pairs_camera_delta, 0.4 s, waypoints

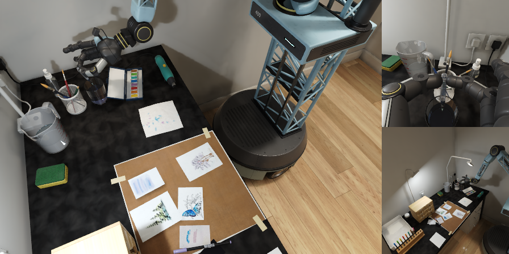R -423 -221 960, -83 56 -2, -49 -71 51, 5, tips 0 -17 158, 30 95 176, 0 11 160, -30 105 172. Camera 835, 0 -58 -81

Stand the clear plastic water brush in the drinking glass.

position x=+8 y=+33 z=+51 rotation rx=+0.0 ry=-0.1 rz=+0.0 grip=-5 thumb thumb_x=+0 thumb_y=+5 thumb_z=-3 index index_x=+0 index_y=+0 index_z=+0 middle middle_x=+0 middle_y=-8 middle_z=-4 ring ring_x=+0 ring_y=+4 ring_z=-3
